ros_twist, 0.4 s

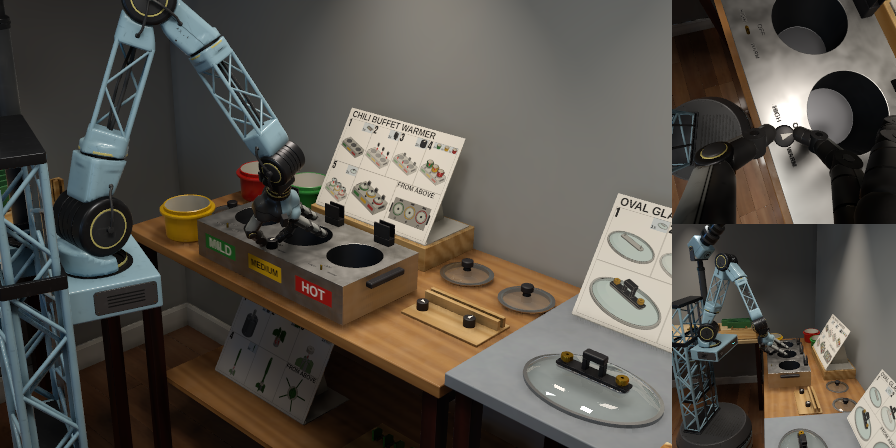R 504 46 137, 8 47 -88, 100 -6 6, 21, tips 0 -22 174, 30 124 158, 0 21 177, -30 126 155. Base. Camera -287 -1910 1066, 41 82 -39, 90 -44 0

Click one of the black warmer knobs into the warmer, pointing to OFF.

twist: {linear: {x: 0.000, y: 0.000, z: 0.027}, angular: {x: 0.00, y: 0.00, z: 0.00}}
gripper: {position: 0.006}
thumb: {thumb_x: 0.000, thumb_y: 0.000, thumb_z: 0.000}
index: {index_x: 0.000, index_y: 0.000, index_z: 0.000}
middle: {middle_x: 0.000, middle_y: 0.000, middle_z: 0.000}
ring: {ring_x: 0.000, ring_y: 0.000, ring_z: 0.000}
cmd_vel: {linear: {x: 0.000, y: 0.000}, angular: {z: 0.000}}
